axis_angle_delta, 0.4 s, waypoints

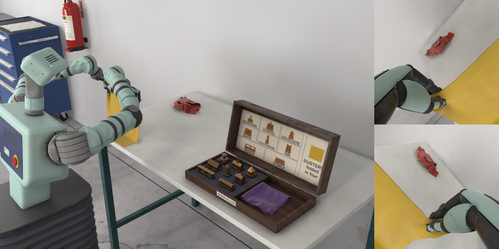R 567 134 186, 0 0 -100, 100 1 0, 0, tips 12 38 105, 19 42 105, 4 42 107. L 567 353 185, 0 0 -100, -100 -1 0, 0, tips 11 -39 103, 19 -44 106, 4 -42 107. Base. Camera -407 -1420 953, 58 69 -43, 76 -65 -3

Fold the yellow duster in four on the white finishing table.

right position: 2.4 0.0 -2.4; rotation: -0.50 -0.80 -0.33 0.3; thumb: 0.4 3.0 -1.5; index: -0.4 -2.0 -1.1; middle: 0.0 -1.3 -0.7
left position: 2.1 0.3 -2.2; rotation: 0.36 -0.87 0.34 0.1; thumb: 0.5 -2.4 -1.3; index: -0.3 2.0 -1.0; middle: 0.0 1.2 -0.7
base: 0.0 0.0 0.0
